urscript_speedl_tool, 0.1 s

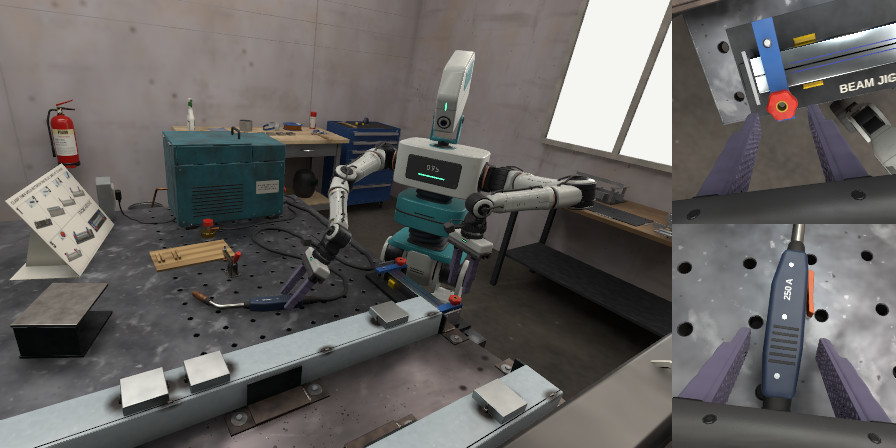R -87 690 1000, -55 82 -16, -28 0 96, 70. L 437 584 997, 1 100 0, -44 0 90, 50. Base. Camera 719, 4 39 92, 100 -10 0

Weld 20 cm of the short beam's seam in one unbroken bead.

speedl(in_tool([-0.013, 0.000, 0.019, 0.00, 0.00, 0.00]), a=5) # right
rq_move(115) # right
speedl(in_tool([0.000, 0.000, 0.000, 0.00, 0.00, 0.00]), a=5) # left
rq_move(155) # left
set_base([0.000, 0.000, 0.00])
